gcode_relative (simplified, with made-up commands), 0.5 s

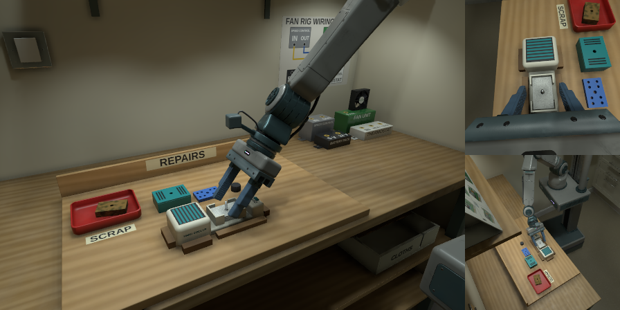R 436 433 65, -4 60 -80, 100 9 1, 60. Base. Camera -19 617 387, 84 -36 -41, -40 -92 0

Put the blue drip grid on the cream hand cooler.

G91 G1 X37.9 Y1.3 Z34.6 A1.2 B0.3 C0.0 S59.7
